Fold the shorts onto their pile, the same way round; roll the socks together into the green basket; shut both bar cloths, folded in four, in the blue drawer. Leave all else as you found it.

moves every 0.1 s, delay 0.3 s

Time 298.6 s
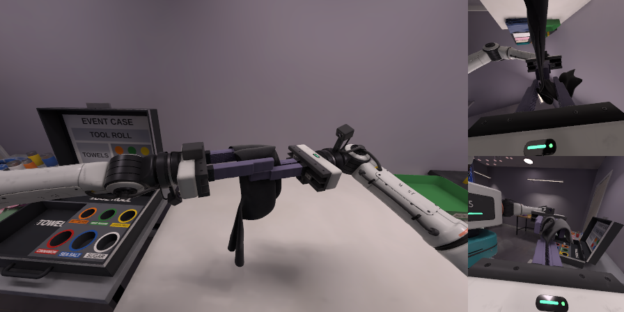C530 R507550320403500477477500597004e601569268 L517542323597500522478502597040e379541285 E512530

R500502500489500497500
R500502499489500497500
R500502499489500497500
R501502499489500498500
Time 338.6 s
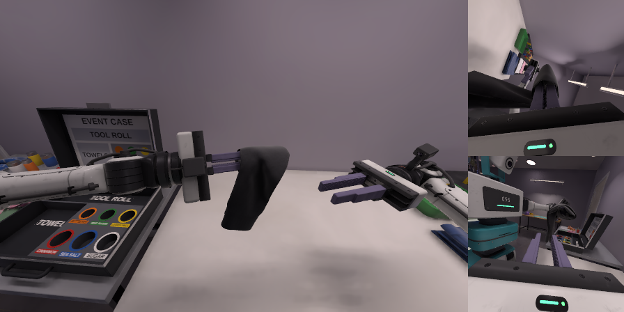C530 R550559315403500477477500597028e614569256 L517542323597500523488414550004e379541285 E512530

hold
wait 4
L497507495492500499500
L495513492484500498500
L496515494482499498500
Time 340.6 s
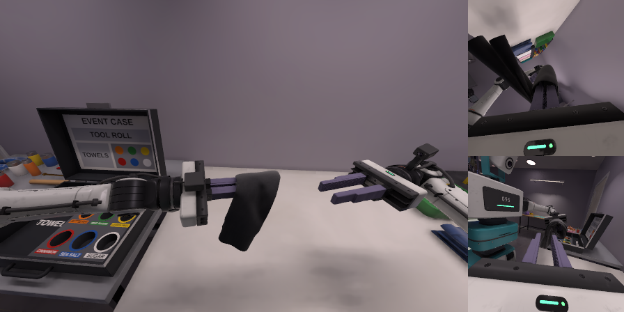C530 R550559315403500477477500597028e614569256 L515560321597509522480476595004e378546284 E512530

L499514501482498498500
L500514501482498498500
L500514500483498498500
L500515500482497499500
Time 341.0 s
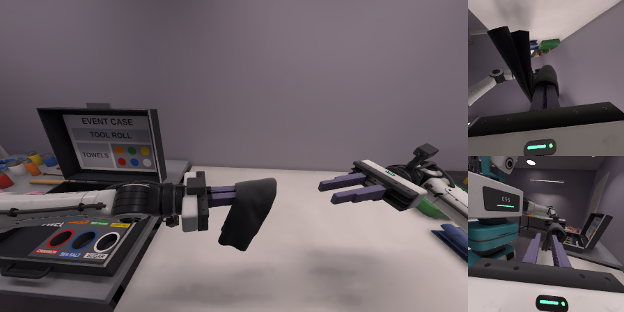C530 R550559315403500477477500597028e614569256 L515567321597513523477503597004e379548284 E512530

L499514500482497499500
L499514500483497498500
L499514501483497498500
L500514501482497498500
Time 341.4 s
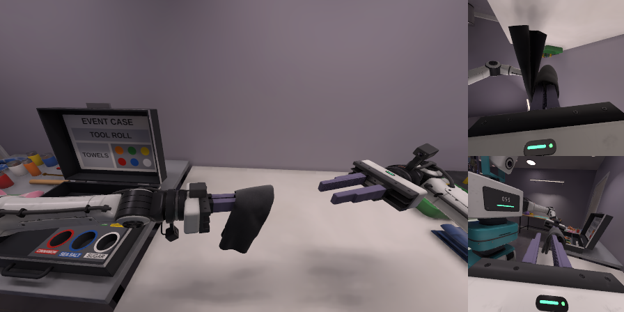C530 R550559315403500477477500597028e614569256 L515573321596517522474530592004e379549285 E512530

L500514501482497498500
L499515500483496499500
L499514500483496499500
L499514500482496498500
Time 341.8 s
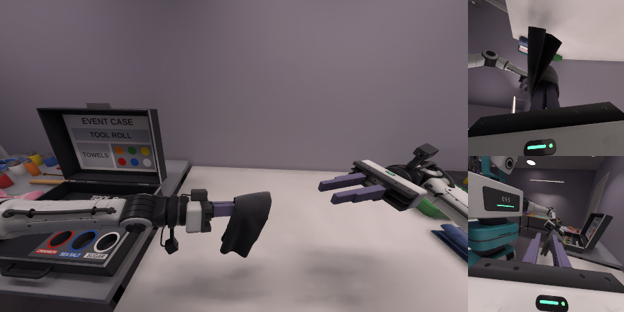C530 R550559315403500477477500597028e614569256 L515579321596519522471551581004e380550285 E512530

L500514501482496498500
L500513501483496498500
L499511501483496498500
L499508500483496497500
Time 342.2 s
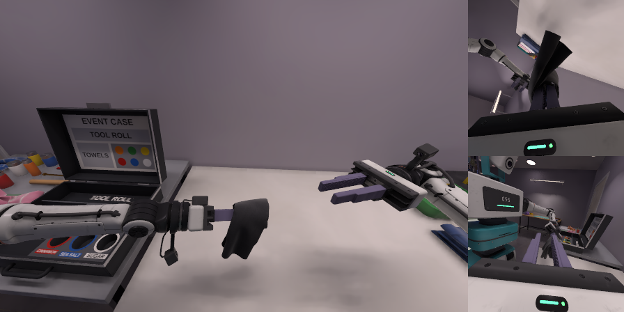C530 R550559315403500477477500597028e614569256 L514586321595523522468573560004e380553285 E512530

L500505500483496496500
L501504500483496496500e502504499
L501503500483496496500e500507497
L500504500483496496500
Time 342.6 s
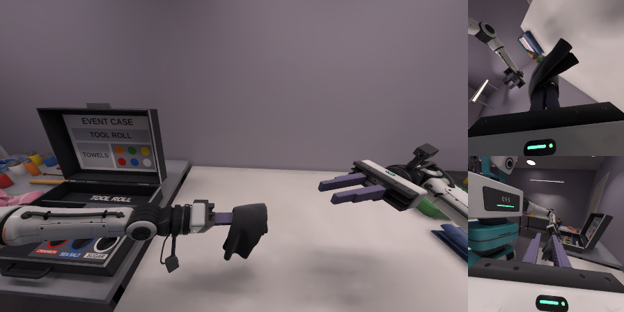C530 R550559315403500477477500597028e614569256 L514590322595524522469587537004e381554286 E512530

R500500500 L500504500483496496500
L501504499483496496500
L501503499484496496500e501499501
L500503499484496496500
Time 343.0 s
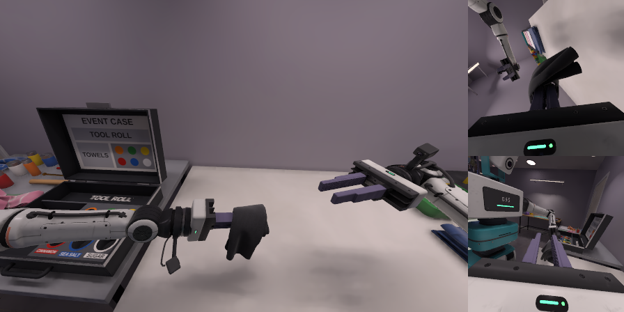C530 R550559315403500477477500597028e614569256 L514591322594524522472595515004e381555285 E512530

L500504500483496496500
L500504500483496496500
L501503500484496496500
L500502500490497498500
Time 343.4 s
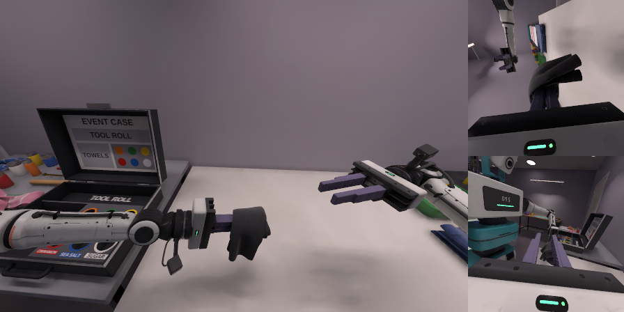C530 R550560315403500477477500597028e614569256 L515593321595524522478597489004e382556286 E512530

hold
hold
L500500500500500500500
hold
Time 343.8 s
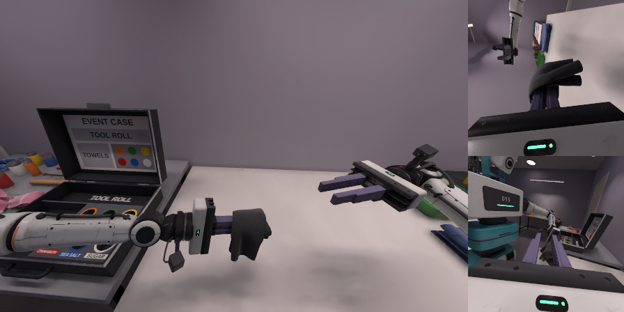C530 R550560315403500477477500597028e614569256 L515594321594524522483594471004e382557286 E512530

L501501500495499499500
L501503500488497497500
L500504500483496496500
L500504500483496496500
L500504499483496496500
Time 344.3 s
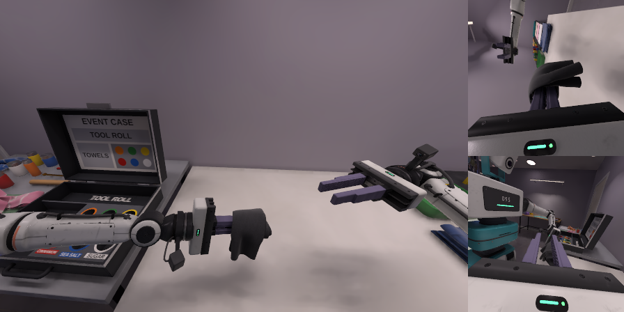C530 R550560315403500477477500597028e614569256 L515594321595524522484593466004e382557286 E512530

L501503499483495496500
L501503500483495496500
L501503499483496496500
L501505499483496496500
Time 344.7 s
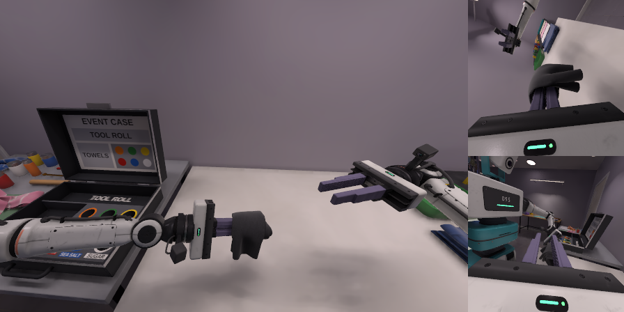C530 R550559315403500477477500597028e614569256 L515596321594524522494579439004e382560285 E512530

L501504499483496496500
L501503499483496496500
L500504499483495496500
L500504500484495496500
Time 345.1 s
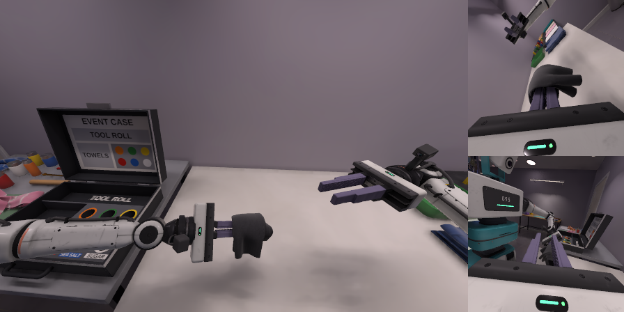C530 R550560315403500477477500597028e614569256 L516598321595524522502561421004e383562285 E512530

L501503500484496496500
L501503499483496496500
L501504499483496496500
L501504500483496496500
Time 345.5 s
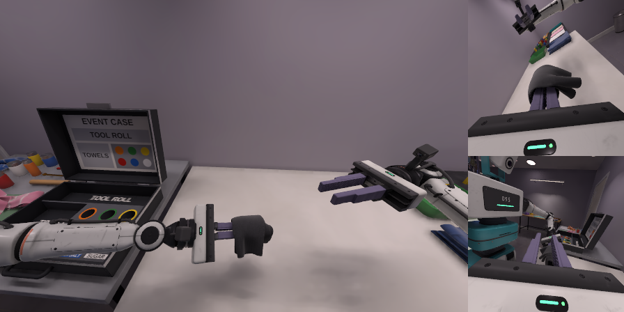C530 R550560315403500477477500597028e614569256 L516599320595524522510542410004e383563285 E512530

L500504500483495497500
L501504499483495497500
L501504499483496496500
L501504499483496496500
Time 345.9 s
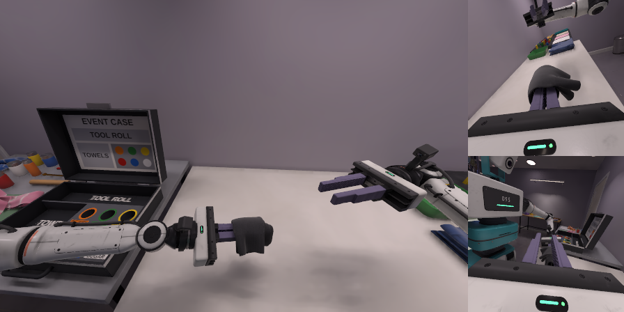C530 R550560315403500477477500597028e614569256 L516601320594524522519514403004e383564285 E512530

L500503499483496496500
L501503499484496496500
L501504499484495496500
L501504499483495496500
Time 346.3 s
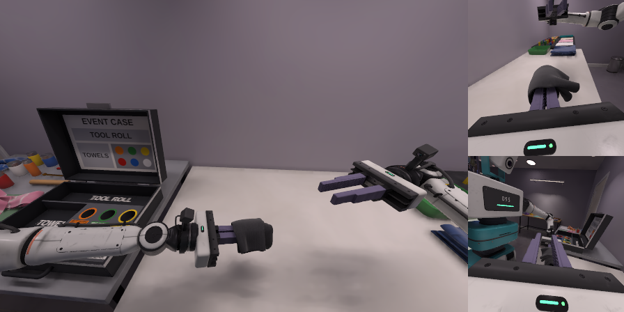C530 R550560315403500477477500597028e614569256 L517603320594524522525491404004e384566284 E512530

L501504499483496496500
L501504499483496496500
L501504499483495496500
L501504500483495496500
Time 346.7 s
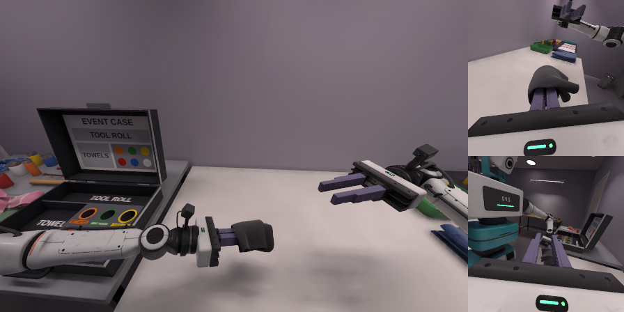C530 R550560315403500477477500597028e614569256 L517605319595524522530462412004e384568284 E512530

L501504499483496496500
L501503499483496496500
L501503499483496496500
L501504499484496497500
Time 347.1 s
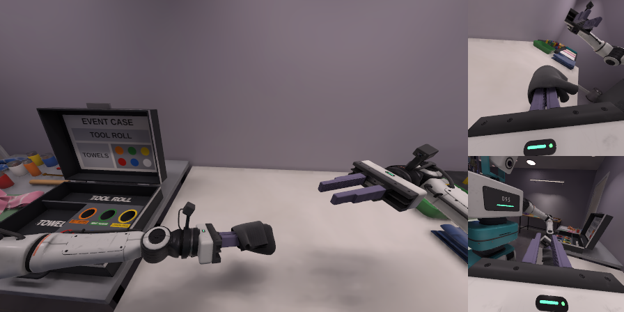C530 R550560315403500477477500597028e614569256 L518606319595524522532442425004e384569283 E512530

L501504499484496497500
L501504499483495496500
L501504499483495496500
L501503499483496496500
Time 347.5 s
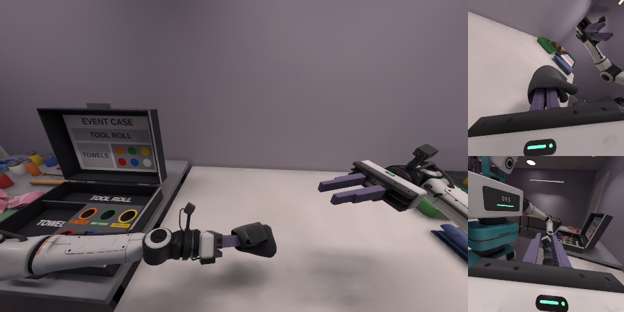C530 R550560315403500477477500597028e614569256 L518608319595524522533424444004e385570283 E512530

L501504499483496496500
L501504499483495496500
L501503499483495496500
L501503499483496496500
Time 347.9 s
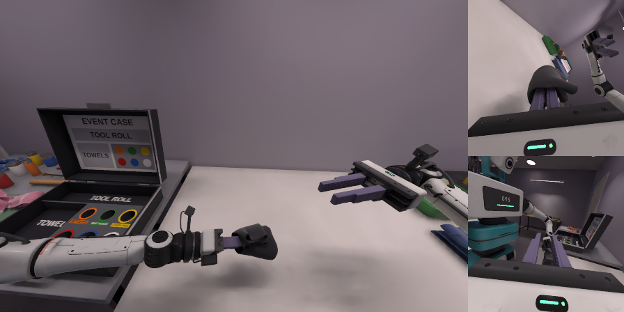C530 R550560315403500477477500597028e614569256 L518609318595524522530410468004e385572283 E512530

L501504499484496496500
L501503499489497498500
L501501500495499499500
hold
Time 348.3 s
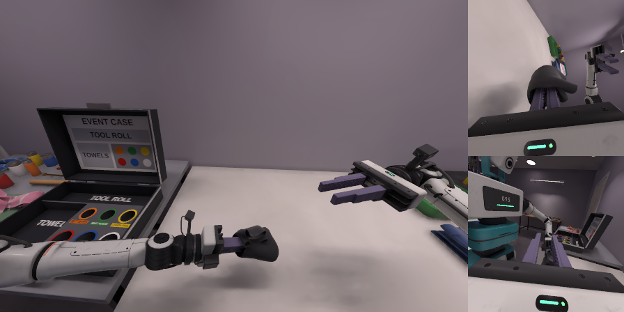C530 R550560315403500477477500597028e614569256 L519611318595524522525403497004e386574282 E512530

L500500500
hold
hold
E499503
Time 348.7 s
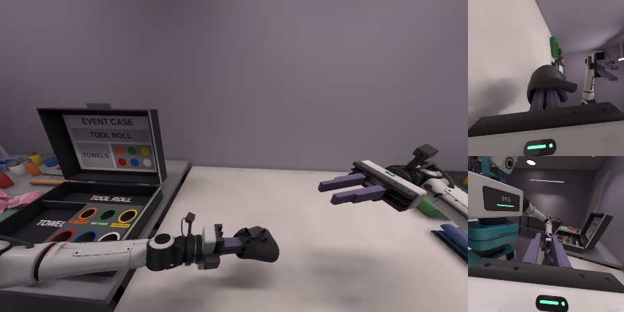C530 R550560315403500477477500597028e614569256 L519612318595524522524403501004e386574282 E512530

E492520
E482546
E474566
E474567
E482546
hold
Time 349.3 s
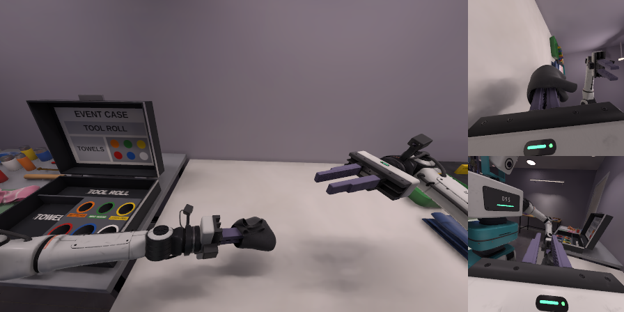C534 R547558317403500474474500597028e613567260 L517610319594524525524403502004e385573279 E510534

hold
hold
hold
hold
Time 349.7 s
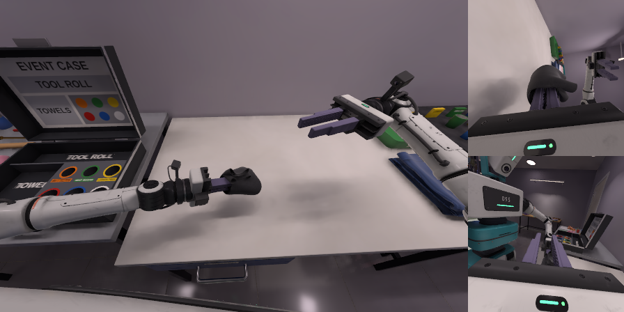C548 R539553323406500465465500594028e610563272 L508605322591524533524403504004e380568271 E505548

hold
R500503500501500499485 L500498500507502503500
R500506501502500497500 L499497501513503506500
R500507501502500496500 L499497502515504507500
R500506500501500496500 L500497502516505507500
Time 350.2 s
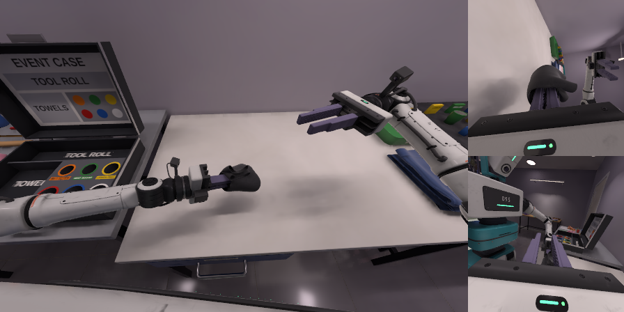C548 R538553323406500465465500594028e610562273 L508605322591524533525403503004e380568271 E505548

R500507500501500496500 L499497501516505508500
R501507500501500496500 L499497501516505508500
R501507500502500496500 L499496502516505507500
R500507501502501495500 L499497502516505507500
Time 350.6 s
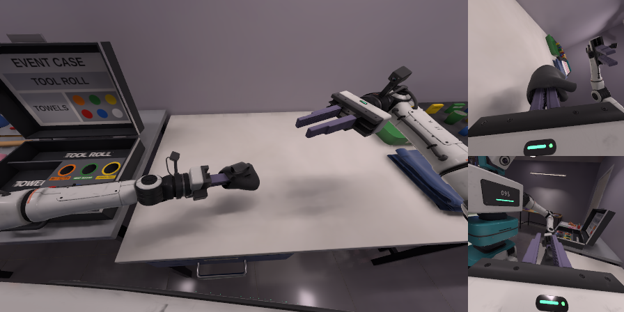C548 R538556324406507465465500594017e610562273 L508604323591526533534409478004e380565273 E505548

R500506501501501495500 L499497501517505507500
R501507501501500496500 L500497501517505507500
R501507500502500496500 L500497502516505508500
R500508500502500495500 L500497502516506508500
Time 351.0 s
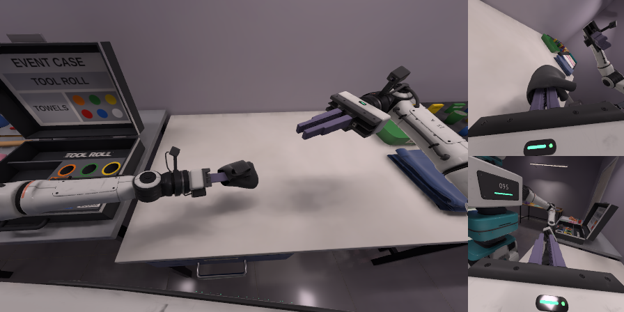C548 R539559324407514466466500594013e611561273 L507602324590528533541422454004e380560275 E505548

R500508501502500495500 L499497501516506507500
R500508501502500495500 L499498501516506507500
R500507500502500495500 L499498502516505507500
R500507500502500495500 L500498501516506507500
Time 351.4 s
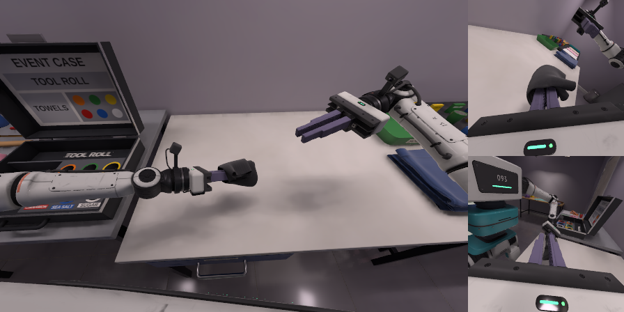C548 R539563324408521467466500594013e611560273 L507601324590530533545441433004e380556278 E505548

R500508501502500495500 L500498501516506508500
R500509501502500495500 L499498502516506508500
R501509501501500495500 L499498502516506507500
R501509501502500495500 L500499501515506507500
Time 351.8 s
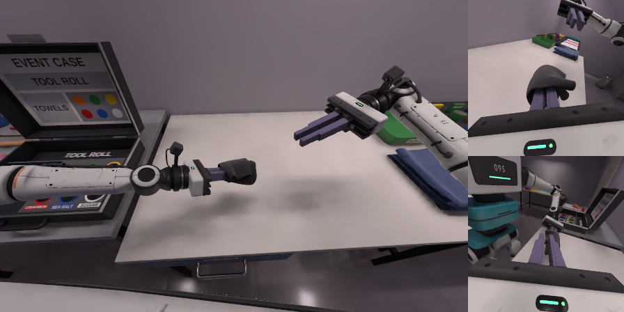C548 R539566324410529467466499594013e612558273 L507600325589532533543464417004e380552280 E505548

R500509500502500494500 L500499501516506507500
R500509500502500494500 L500499501516506507500
R500509501502500494500 L499499501516506507500
R501509501502500494500 L499499502516507508500
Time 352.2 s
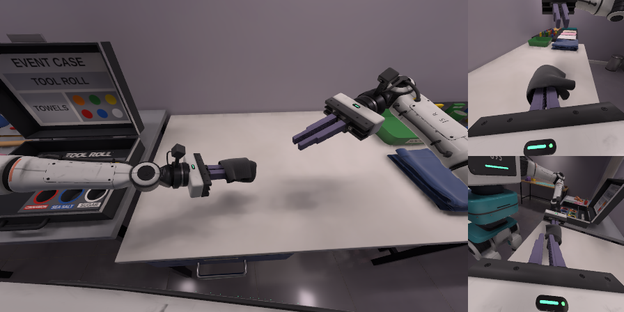C548 R539570325413536468465500594013e612558273 L507599326588534533538490408004e381547282 E505548

R501509500502500495500 L499499502515507508500
R501510500502500495500 L499500501515507507500
R500510501502500494500 L500500501516507507500
R500509501502500494500 L499500502516507507500
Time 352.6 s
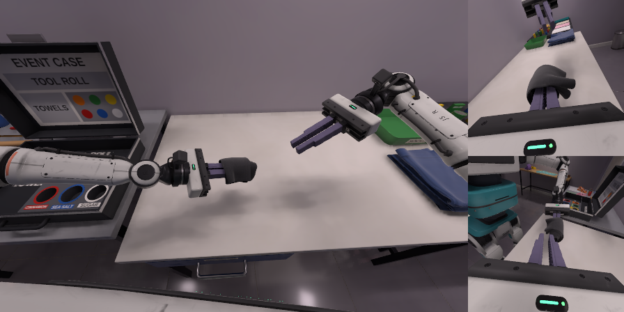C548 R539574325417546469465500594013e612556273 L506599326587536532527520406004e383541285 E505548

R500509501503500494500 L499500502516507507500
R501510501503501494500 L499501501515507507500
R501510501502501494500 L500501501515507507500
R500509500502500494500 L500501502516507507500
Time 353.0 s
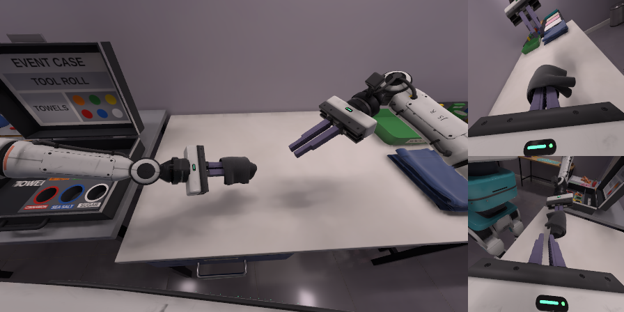C548 R539578325421553471465500594013e612556274 L506599327587537532515541410004e384539286 E505548

R500509501502500494500 L499501502516507507500
R500510501502500494500 L499501502515507507500
R500510500502500494500 L500502502515507507500
R501509500502500494500 L499502501516507508500
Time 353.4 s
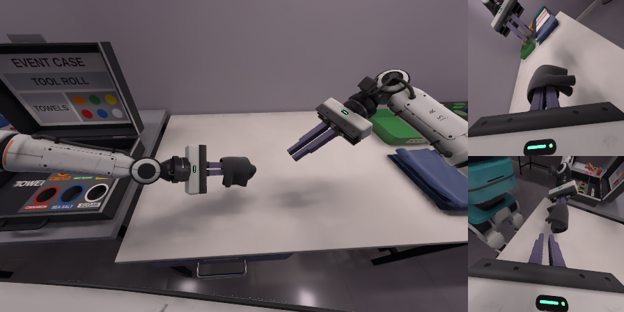C548 R540583326426562474466500594013e613555273 L506599328586539532499565424004e386534288 E505548

R501509501502500494500 L499502501516507508500
R500509501502500494500 L499502502515508507500e503496502
R500509501502500494500 L499503502515508507500e500502500
R500509501503500495500 L499503501515508507500
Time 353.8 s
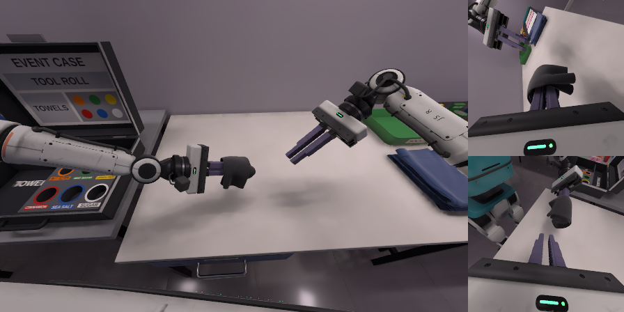C548 R540587326432569475466500594013e613554274 L505600328585541532483580442004e389528291 E505548

R501509500503500495500 L500503501515508507500e502495502
R501509500502500495500 L500502502515508507500e503498502
R500508501501500495500 L499503501515508507500e501498501
R500508501502500494500 L499504501515508507500e501499501
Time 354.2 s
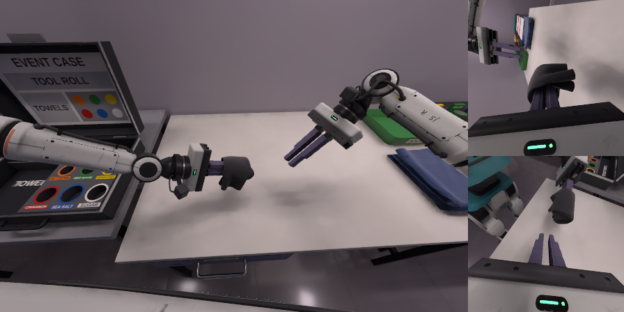C548 R540591326438575478466499594013e613554274 L505601329585543531470587461004e389528291 E505548

R500509500502500494500 L499504502515508507500
R501509500502500495500 L500503502515508507500e505498503
R501508501502500496500 L500504502515508507500
R500507501502500495500 L499504501515508507500e503499502
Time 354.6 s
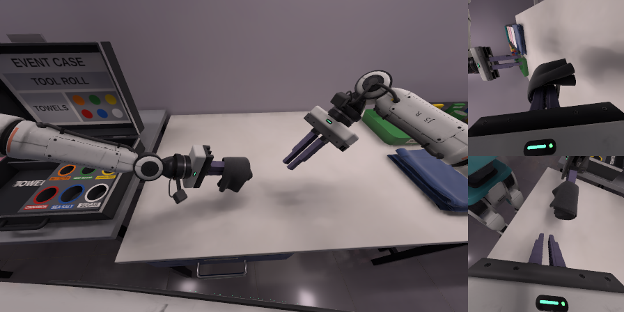C548 R540595326445581480466500594013e612553275 L505603330584545531456589490004e390527292 E505548

R500507500501500495500 L499504501515509507500
R500507500501500496500 L499504501515509507500
R501508501502500496500 L499505501515509507500e503499502
R500507501502500495500 L499504502515509507500e501499501
